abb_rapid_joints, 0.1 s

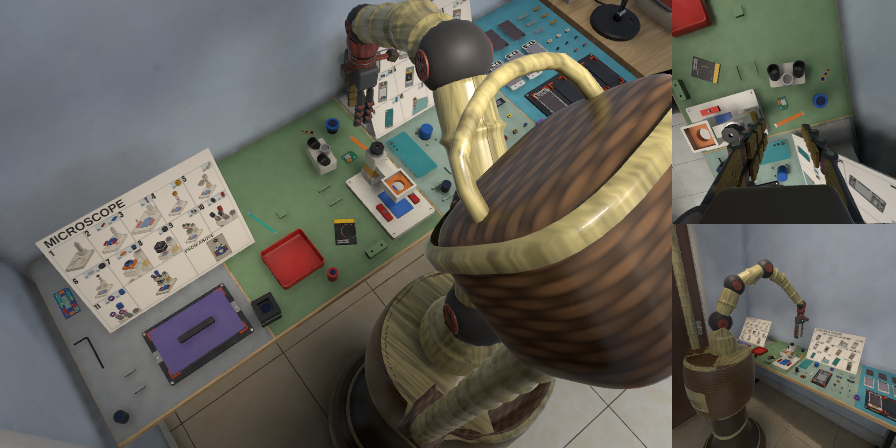R joints 29 25 25 79 0 51 -95, 592 -312 1007, -1 1 -100, 91 -41 -1, 55. Torso joints 277. Base. Camera 42 404 2092, 29 -35 -89, -73 -68 3
MoveAbsJ [29.2,25.5,25.1,79.1,0.2,50.6,-95.2], vmax, fine, tool0;
g_MoveTo 54.9;
Set_torso [276.9];
Set_base [0.0,0.0,0.0];

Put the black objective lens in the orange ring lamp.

MoveAbsJ [27.8,33.9,22.8,70.6,0.0,52.3,-90.2], vmax, fine, tool0;
Set_base [0.1,0.2,0.0];
